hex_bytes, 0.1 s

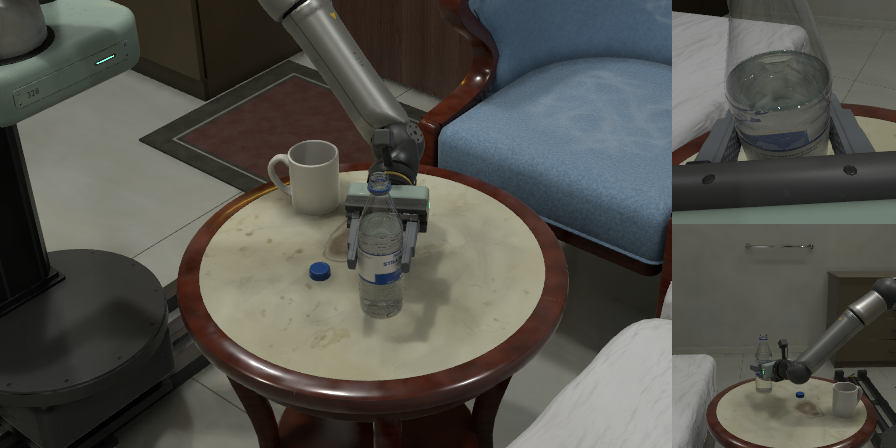R 20 884 1174, -16 21 -97, -99 0 16, 60. Camera 1545, -2 57 82, 100 4 0

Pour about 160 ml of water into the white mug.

8A17F175B7E17DF85A8A7
